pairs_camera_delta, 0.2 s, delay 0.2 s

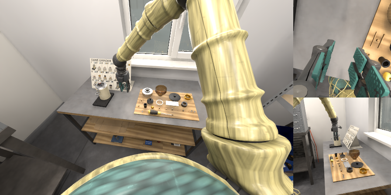R -171 -72 779, -1 71 71, 99 11 -10, 38. Camera 666, 0 -71 -70

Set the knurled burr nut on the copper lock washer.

position x=+94 y=+40 z=+0 rotation rx=+0.0 ry=-0.3 rz=-0.3 grip=+4
